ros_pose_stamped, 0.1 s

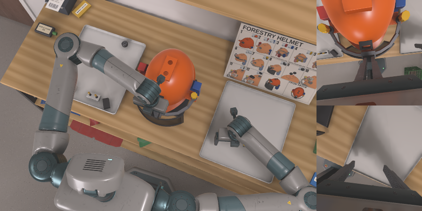R 426 -361 97, 0 0 -100, 25 -97 0, 111. L 421 -19 225, 1 0 -100, -5 -100 0, 16. Base. Camera 28 -255 1657, 28 15 -95, 32 -95 -6
right_pose: {position: {x: 0.4261, y: -0.3607, z: 0.0966}, orientation: {x: -0.992, y: -0.125, z: 0.002, w: 0.000}}
right_gripper: {position: 0.1110}
left_pose: {position: {x: 0.4206, y: -0.0187, z: 0.2252}, orientation: {x: -1.000, y: 0.023, z: -0.005, w: 0.002}}
left_gripper: {position: 0.0159}
base: {forward: 0.0000, left: 0.0000, turn_left: 0.000}

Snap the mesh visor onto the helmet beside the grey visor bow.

right_pose: {position: {x: 0.4257, y: -0.3606, z: 0.0976}, orientation: {x: -0.992, y: -0.125, z: 0.001, w: 0.000}}
left_pose: {position: {x: 0.4263, y: -0.0070, z: 0.2611}, orientation: {x: -1.000, y: -0.009, z: 0.003, w: -0.006}}
base: {forward: 0.0000, left: -0.0002, turn_left: 0.000}
